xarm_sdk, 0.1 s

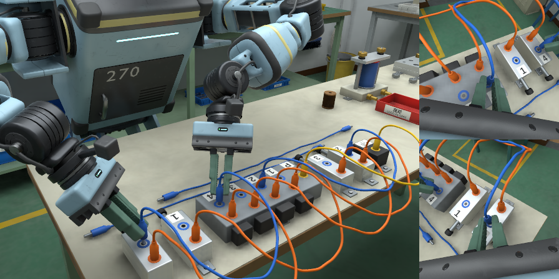R 602 -251 872, 44 48 -76, 74 -67 0, 12. L 587 -78 869, 50 -42 -76, -64 -77 0, 11. Base. Camera 1042 -428 1274, -72 51 -47, 58 82 1
right.set_servo_cartesian([602.2, -251.2, 871.5, 179.6, -40.7, 48.0])
right.set_gripper_position(89)
left.set_servo_cartesian([587.0, -78.0, 869.1, 179.9, -40.6, -39.5])
left.set_gripper_position(89)
base.move(0.0, 0.0, 0.0)

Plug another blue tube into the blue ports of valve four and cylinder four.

right.set_servo_cartesian([601.3, -252.7, 858.7, 179.9, -40.1, 47.8])
right.set_gripper_position(0)
left.set_servo_cartesian([585.5, -76.8, 859.0, 179.6, -40.1, -39.4])
left.set_gripper_position(3)
base.move(0.1, 0.1, 0.0)
